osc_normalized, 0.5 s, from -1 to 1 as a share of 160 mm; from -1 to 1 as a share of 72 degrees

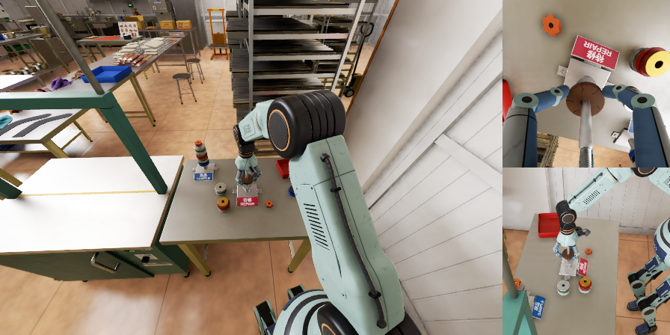R 539 21 111, -1 0 -100, 48 88 0, 56, tips 0 -37 146, 31 18 146, -31 18 146. Base. Camera 48 182 718, 65 -24 -72, -35 -94 0

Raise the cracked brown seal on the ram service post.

[-0.002, -0.001, 0.174, 0.000, 0.000, 0.000, 0.50, 0.000, 0.210, -0.084, -0.226, -0.128, -0.138, 0.229, -0.136, -0.132, 0.000, 0.000, 0.000]
